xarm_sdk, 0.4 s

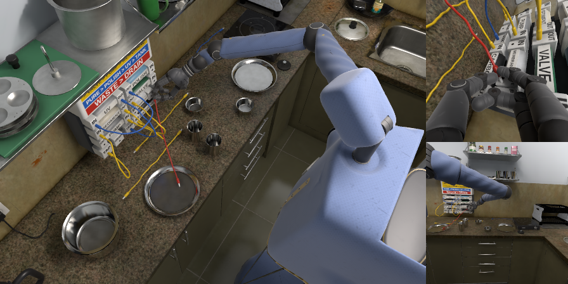R 938 -238 193, 46 74 -49, 48 26 84, 0, tips 0 -9 172, 15 9 175, -15 -24 119. Base. Camera 107 567 1502, 30 -47 -83, -84 -54 0
arm.set_servo_cartesian([937.9, -238.2, 193.2, 120.1, -13.8, 140.6])
arm.set_gripper_position(0)
arm.move_thumb(0.0, -9.5, 172.1)
arm.move_index(15.2, 8.9, 174.5)
arm.move_middle(-15.2, -24.4, 118.9)
base.move(0.0, 0.0, 0.0)

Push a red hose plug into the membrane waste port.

arm.set_servo_cartesian([940.6, -238.2, 197.9, 120.7, -14.2, 141.1])
arm.move_thumb(0.0, 9.3, 161.5)
arm.move_index(15.2, -4.6, 169.0)
arm.move_middle(-15.2, -18.9, 125.3)
base.move(0.1, 0.0, 0.0)
